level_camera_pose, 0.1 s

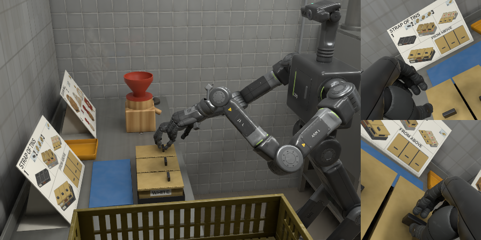R -77 786 1485, -34 94 -4, -93 -34 -9, 14, tips 15 28 125, 21 56 125, 4 58 124, -12 53 121, -27 55 109. L -5 616 1247, -22 96 17, 97 20 14, 22, tips 15 -28 125, 21 -65 125, 4 -65 125, -13 -66 121, -27 -68 109. Base. Camera 900, 0 41 91, 100 -1 0
R481696621466594496407466491014t500500500i500500500m500500500r500500500l500500500 L499654562478596517597520514022t500500500i500500500m500500500r500500500l500500500 B500500500

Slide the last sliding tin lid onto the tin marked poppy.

R482689621464593495407464490023t501497500i500509500m500506501r500508500l500509500 L506643561479596517597518514022i500501500m500501500
